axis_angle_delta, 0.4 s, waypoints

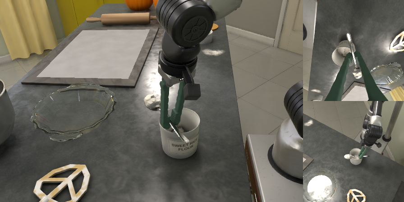R 383 83 126, 12 -19 -97, 81 58 -1, 7. Camera 334 570 520, 15 -81 -57, -99 -13 -7

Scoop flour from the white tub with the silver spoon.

position: 8.0 -2.8 -0.5; rotation: -0.16 -0.19 0.97 4.7; gripper: 0.0
